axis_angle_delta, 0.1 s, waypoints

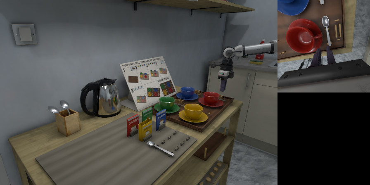R 691 -123 104, 0 0 -100, 36 -93 0, 18. Base. Camera 10 827 461, 83 -44 -34, -47 -88 -1

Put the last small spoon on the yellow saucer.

position: -4.2 6.2 2.6; rotation: 0.04 0.46 -0.89 0.5
base: 0.0 0.0 0.0
